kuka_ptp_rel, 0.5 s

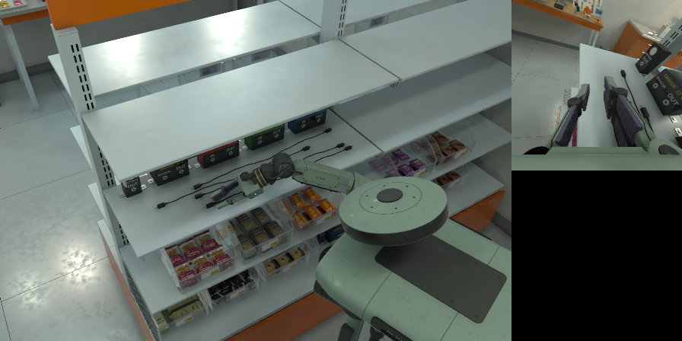R joints 84 95 -65 121 -54 48 -41, 693 24 88, 50 74 -45, 86 -39 33, 24. Torso joints 598. Base. Camera -132 809 1251, 48 -57 -67, -76 -65 1

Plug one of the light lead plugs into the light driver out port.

PTP_REL {A1 1.41, A2 0.57, A3 0.42, A4 -1.62, A5 2.12, A6 1.01, A7 2.54}
SET_torso({t1 -1.0})
